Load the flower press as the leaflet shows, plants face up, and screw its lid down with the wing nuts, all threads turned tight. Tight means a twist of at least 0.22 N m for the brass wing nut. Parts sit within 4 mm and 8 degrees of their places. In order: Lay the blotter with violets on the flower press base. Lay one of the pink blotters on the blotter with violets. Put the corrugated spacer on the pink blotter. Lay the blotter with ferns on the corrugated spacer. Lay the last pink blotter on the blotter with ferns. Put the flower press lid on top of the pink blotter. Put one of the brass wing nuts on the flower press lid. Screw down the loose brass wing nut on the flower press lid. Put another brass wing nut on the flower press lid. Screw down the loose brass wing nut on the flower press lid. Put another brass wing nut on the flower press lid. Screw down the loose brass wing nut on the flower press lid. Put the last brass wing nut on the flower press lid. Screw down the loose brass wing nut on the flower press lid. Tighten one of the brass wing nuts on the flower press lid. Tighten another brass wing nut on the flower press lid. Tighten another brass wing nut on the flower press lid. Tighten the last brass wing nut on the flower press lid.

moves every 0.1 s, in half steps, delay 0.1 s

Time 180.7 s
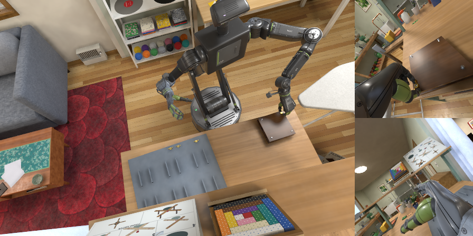C565 R476750379589508456460467414096t515488623i521606624m504606625r487607622l472604602e438816467 L624825398501600501464499593007t516468624i515437625m506456575r490460566l479461560e658749479

L500496500497560501500t500494499i501507499m500500498r500500499l500500499e502468513
L497498501497548501500t500491497i501510497m500500497r500500497l501500497
L497496501500548500500t500494498i501506498m500500497
L500498500500548500500t499499500i500503499m500500497r500500497l501500497
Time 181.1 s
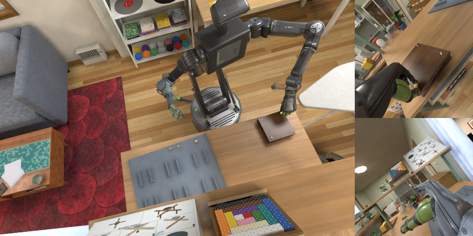C565 R476750379589508456460468414096t515488623i521606624m504606625r487607622l472604602e439815467 L624825397500600500513500599003t516465624i515439625m506456573r490459565l479461559e659743483

L503496499498546499500m500500497r500500497e503522502
L502496501498546499500m500500497l500499498e509550512
Re503500499 L503498502500548500500r500499498e507564511
L503500502501548498500e502562504
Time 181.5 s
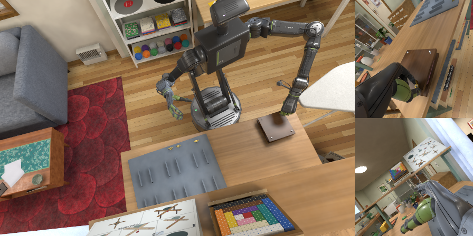C565 R476750379589508456460467414096t515488623i521606624m504606625r487607622l472604602e438815467 L624825397500600500546500589003t517466624i516440625m506456570r490460561l479461556e659746483

L502500501501552498500t498499500i500501500e496560491
L500500500501570498500t498500500i500500499m500500501r500500501l500500501e485572473
L502500501501590498500i500499500r500500502
L502502501500604500500t498500499m500500502l500501502
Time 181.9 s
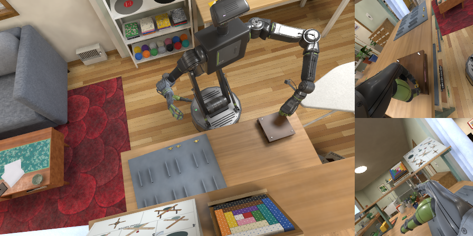C565 R476750379589508456460467414096t515488623i521606624m504606625r487607622l472604602e439816467 L624825397501600500578499562003t517466624i516440625m506456569r490459561l479460555e658760482

L500502500500614500500t498501500r500500502
L500500500501620498500
L500500500502620497500t498499499i501504499e418490390
L499492502501560498500t499499500i500502500
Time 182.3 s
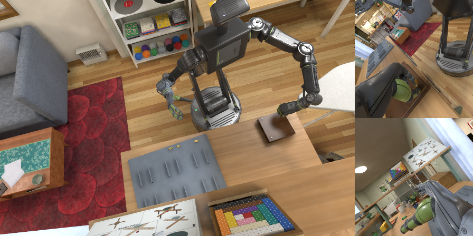C565 R476750379589508456460467414096t515488623i521606624m504606625r487607622l472604602e439815467 L624825397499600499599500486005t516467624i515438625m506456571r490459563l479461557e647765463

L501484503501464498500t500499500i500499500r500500499
L504476505499400497500t500501500i499497500e570490586
L505472507500382500500e573480609
L501476505499386502500t500504500m500500501r500500501l500500501e559480603
